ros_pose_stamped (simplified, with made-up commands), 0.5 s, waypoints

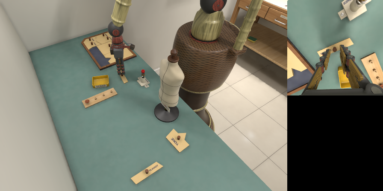R 508 -158 58, 0 0 -100, 40 92 0, 30. Base. Camera 790 725 852, -29 -59 -75, -89 45 -1
pose: {position: {x: 0.5083, y: -0.1576, z: 0.0583}, orientation: {x: -0.205, y: -0.979, z: -0.002, w: 0.003}}
gripper: {position: 0.0302}
base: {forward: 0.0000, left: 0.0000, turn_left: 0.000}

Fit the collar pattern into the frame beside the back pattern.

pose: {position: {x: 0.5064, y: -0.1590, z: 0.0306}, orientation: {x: -0.209, y: -0.978, z: -0.001, w: 0.000}}
gripper: {position: 0.0072}
base: {forward: 0.0000, left: -0.0001, turn_left: 0.000}
